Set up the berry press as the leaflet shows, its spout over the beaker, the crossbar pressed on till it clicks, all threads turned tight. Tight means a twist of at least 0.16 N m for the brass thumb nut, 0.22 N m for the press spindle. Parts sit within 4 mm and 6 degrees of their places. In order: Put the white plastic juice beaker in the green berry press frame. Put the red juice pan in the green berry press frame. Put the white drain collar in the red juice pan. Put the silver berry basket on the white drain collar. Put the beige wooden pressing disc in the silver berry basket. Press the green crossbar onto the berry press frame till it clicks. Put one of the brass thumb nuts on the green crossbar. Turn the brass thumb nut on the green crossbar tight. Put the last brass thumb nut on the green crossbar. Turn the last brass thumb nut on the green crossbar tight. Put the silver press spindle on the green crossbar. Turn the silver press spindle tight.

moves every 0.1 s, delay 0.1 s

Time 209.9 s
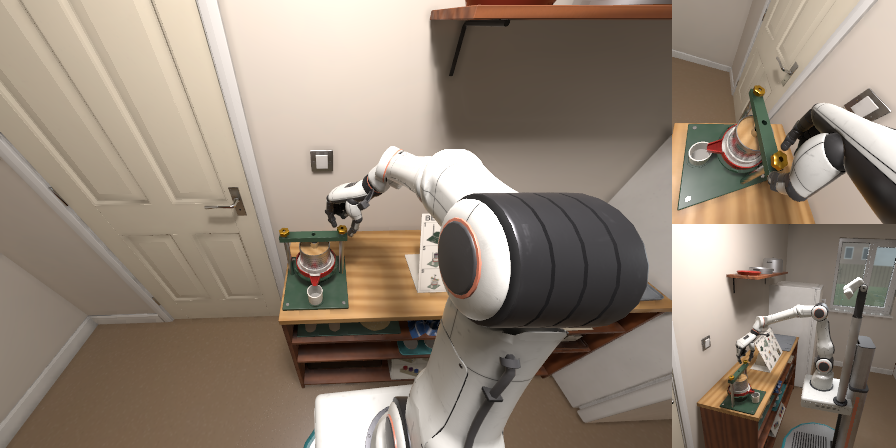C541 R502629395500600500421500561027t522533676i521601679m509561605r486557593l469556584e535535281

R496498480
R513499488l501499501
R522499502
R523499514
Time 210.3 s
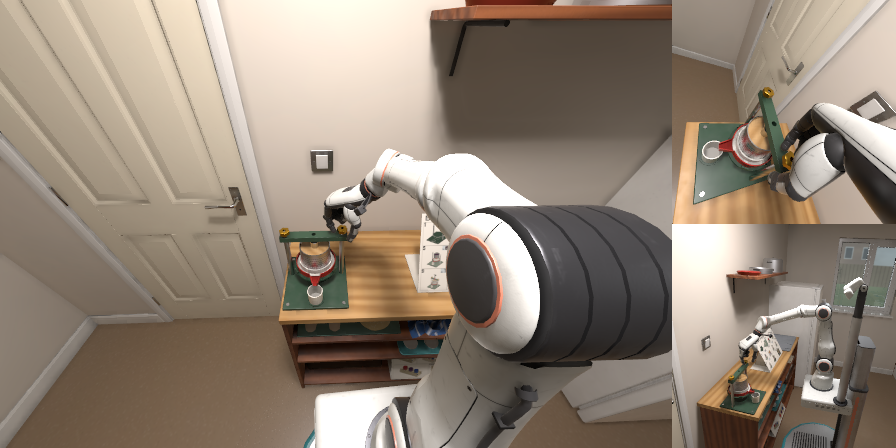C541 R505629392500600501421500561028t522533676i522603679m509562605r486557594l470555585e535534277

R524500517500500499500
R525501514i500491498
R513500516i501487498
R495499522i501487498
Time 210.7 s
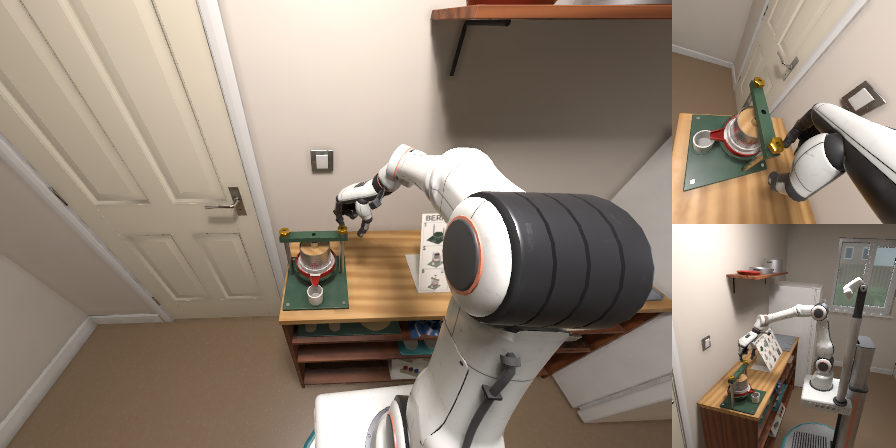C541 R512629401500600500421500561027t522532676i522600678m509562605r486557594l470555585e536535284

R480500519i500497500
R474500510i500501500
R474499497i500503501
R477498485
